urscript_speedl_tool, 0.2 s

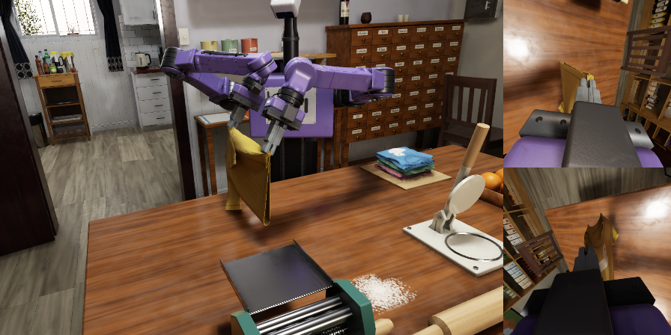R -74 269 1100, -50 85 -20, 79 53 31, 4. L 28 270 835, -43 81 -39, -83 -53 -18, 4. Base. Camera 531, -2 35 93, 100 5 0

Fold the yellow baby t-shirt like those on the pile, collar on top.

speedl(in_tool([-0.003, 0.113, 0.011, 0.10, 0.01, 0.00]), a=5) # right
rq_move(246) # right
speedl(in_tool([-0.013, -0.114, 0.010, -0.08, -0.06, -0.04]), a=5) # left
rq_move(247) # left
set_base([0.000, 0.000, 0.00])
